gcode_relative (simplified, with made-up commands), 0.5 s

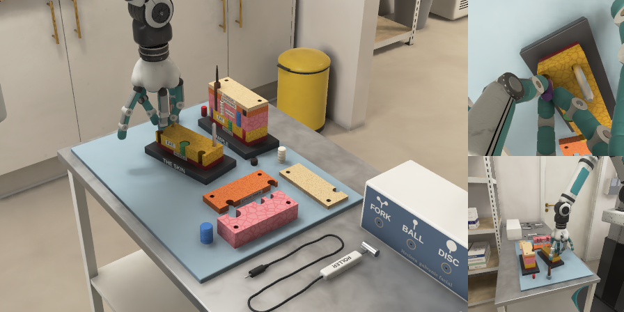R 497 -158 98, 0 -1 -100, 0 -100 1, 9, tips 0 -10 147, 89 -29 145, 8 11 147, -7 11 148, -89 -29 145. Base. Camera -431 -963 793, 70 46 -54, 55 -84 0

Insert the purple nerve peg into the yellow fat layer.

G91 G1 X-1.2 Y1.1 Z-7.1 A1.0 B0.7 C0.0 S0.0
